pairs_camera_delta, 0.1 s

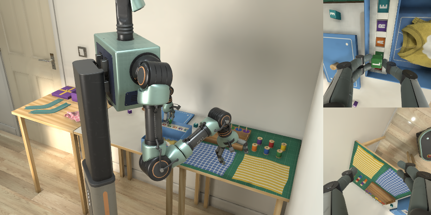R 319 212 1310, 38 73 56, -92 38 13, 92, tips 0 -55 146, 12 54 147, -12 54 147. L 48 82 1895, 9 81 58, -45 56 -70, 19, tips 0 18 146, 12 -19 147, -12 -19 146. Base. Camera 1819, 0 -90 -44

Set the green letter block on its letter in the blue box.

R: position x=+0 y=+0 z=+0 grip=+1 thumb thumb_x=+0 thumb_y=+0 thumb_z=+0 index index_x=+0 index_y=+0 index_z=+0 middle middle_x=+0 middle_y=+0 middle_z=+0 | L: position x=+0 y=+2 z=+1 grip=-15 thumb thumb_x=+0 thumb_y=-11 thumb_z=-4 index index_x=+0 index_y=+10 index_z=-3 middle middle_x=+0 middle_y=+9 middle_z=-3 | base forward=+0 left=+0 turn_left=+0.0
